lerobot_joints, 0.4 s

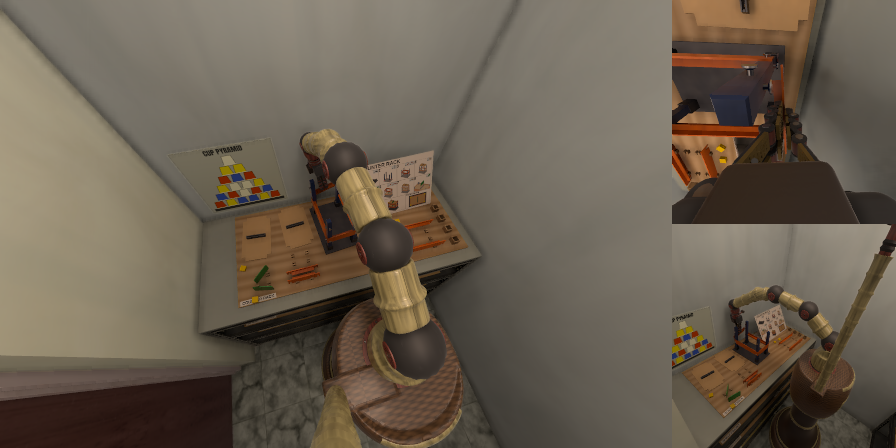R joints -5 56 17 52 -11 55 -88, 816 31 179, 2 -16 -99, 99 16 -1, 2. Torso joints 396. Base. Camera 50 175 1053, 51 -14 -85, -26 -96 0
{"j1.pos": -5.4, "j2.pos": 56.2, "j3.pos": 16.6, "j4.pos": 51.7, "j5.pos": -11.0, "j6.pos": 55.5, "j7.pos": -87.5, "grip.pos": 1, "t1.pos": 396.5, "forward.pos": 0.0, "left.pos": 0.0, "turn_left.pos": 0.0}

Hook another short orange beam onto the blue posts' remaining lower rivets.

{"j1.pos": -5.5, "j2.pos": 54.5, "j3.pos": 17.7, "j4.pos": 53.6, "j5.pos": -11.2, "j6.pos": 54.5, "j7.pos": -85.6, "grip.pos": 0, "t1.pos": 396.5, "forward.pos": 0.0, "left.pos": 0.1, "turn_left.pos": 0.0}
